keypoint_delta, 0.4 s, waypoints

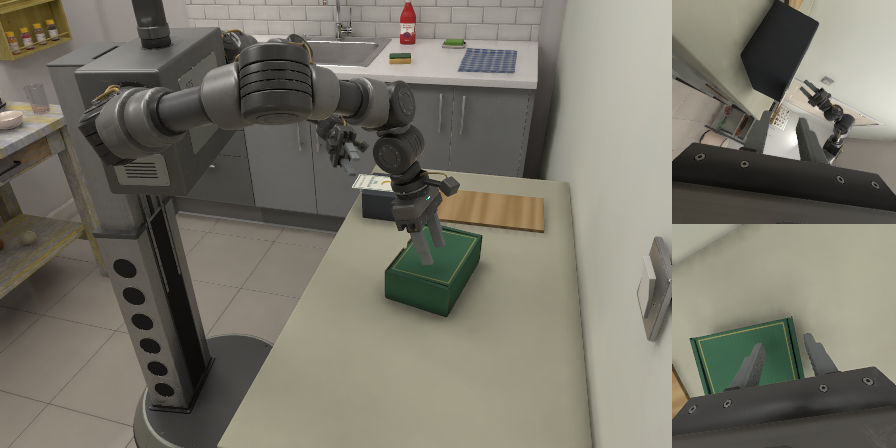R 153 594 835, 30 94 -17, -49 0 -87, 54. L 14 642 1310, 28 15 -95, 24 -97 -8, 36. Base. Camera 734, -3 53 85, 100 5 0

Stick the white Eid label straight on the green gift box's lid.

R502501500 L502499500501501500501501500 B500500500
